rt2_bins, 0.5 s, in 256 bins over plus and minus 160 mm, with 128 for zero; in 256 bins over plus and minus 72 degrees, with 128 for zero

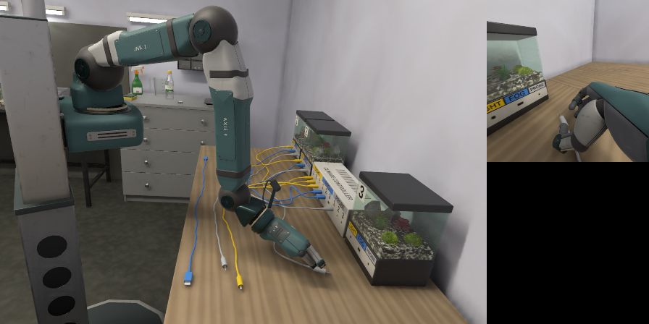R 409 -488 33, 70 -18 -69, -16 -98 9, 20, tips 17 23 106, 17 72 107, 6 43 74. Base. Camera -91 -897 491, 53 77 -35, 84 -54 8

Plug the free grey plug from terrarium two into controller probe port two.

0 136 119 118 128 128 128 202 128 128 128 128 128 128 128 128 128 128 128 128
